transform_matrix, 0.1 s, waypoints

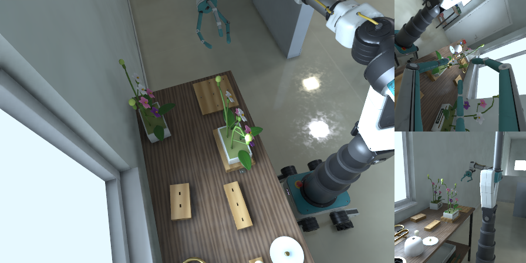R 429 -465 382, -8 95 -30, 84 23 50, 70, tips 0 -41 200, 35 21 200, -36 21 200. Base. Camera 587 269 1079, 0 -48 -88, -98 19 -10
matrix: -0.541 0.837 -0.085 0.429 0.213 0.234 0.949 -0.465 0.814 0.496 -0.304 0.382; gripper: 0.070; thumb: 0.000 -0.041 0.200; index: 0.035 0.021 0.200; middle: -0.036 0.021 0.200
base: 0.000 0.000 0.000

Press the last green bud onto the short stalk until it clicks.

matrix: -0.537 0.839 -0.089 0.424 0.209 0.235 0.949 -0.473 0.817 0.491 -0.302 0.384; gripper: 0.069; index: 0.036 0.021 0.200
